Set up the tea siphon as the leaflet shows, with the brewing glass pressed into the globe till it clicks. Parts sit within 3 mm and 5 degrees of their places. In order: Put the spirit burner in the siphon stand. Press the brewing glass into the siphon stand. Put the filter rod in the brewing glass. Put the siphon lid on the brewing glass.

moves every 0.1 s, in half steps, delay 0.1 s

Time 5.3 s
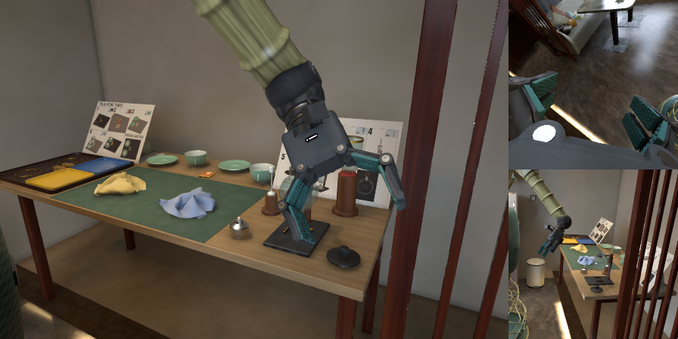C518 R527551345524569432415549520112e437429338

R462566605555526488500e528500470
R457560614558532491500e531500467
R452552623561538494500e534502465
R446542627563544497500e535502462
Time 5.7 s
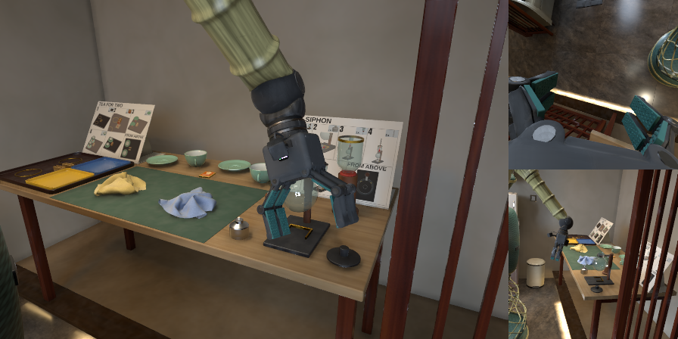C518 R519565369519590460428540556112e443429334

R439530633563548501500e538502460
R435518638563552508500e540504459
R433506640563556514500e542508460
R426498641563560520500e546510459
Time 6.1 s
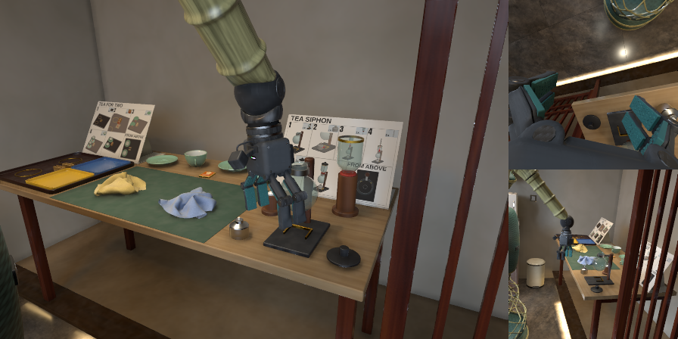C518 R507570394510599493452511587112e450430328

R419494637563564527500e555514460
R418492628561564532500e560518464
R425488609555560535500e565522468
R435484593550558537500
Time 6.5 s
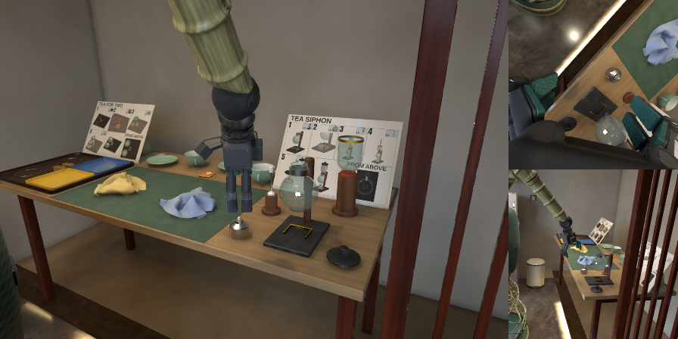C518 R488569427498592539506461592112e458432323

R443482577545558540500
R454478564539558540500
R462474552536558541500
R471474540533556539500
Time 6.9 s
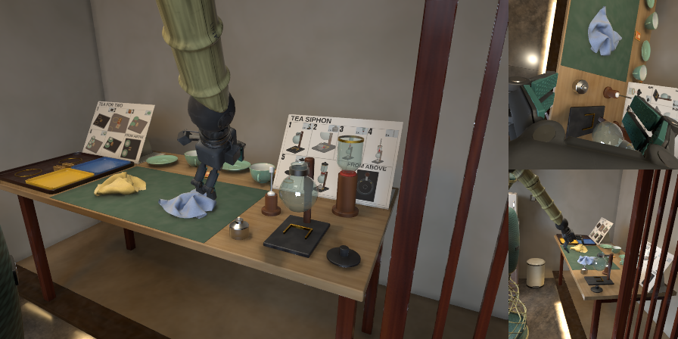C518 R477565443498576565556446563112e469437320

R482476527529556538500
R488478515525554537500
R493480508523552536500
R498486499520548533500
